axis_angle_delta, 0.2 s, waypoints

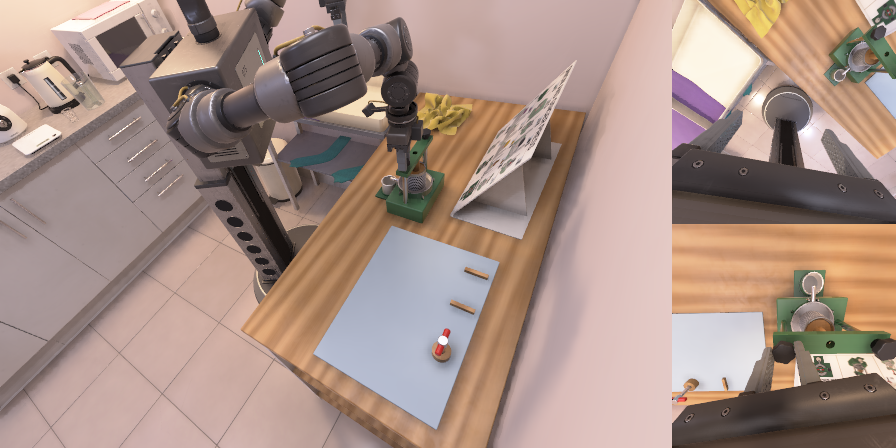R 506 -194 209, 0 0 -100, 28 96 0, 29. L 367 122 413, 0 0 -100, 0 -100 0, 110. Camera 484 -844 766, -19 63 -76, 98 7 -19

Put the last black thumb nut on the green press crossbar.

right position: -0.1 0.1 0.0; rotation: 0.00 0.00 -1.00 28.8; gripper: 2.0
left position: 0.0 0.0 0.0
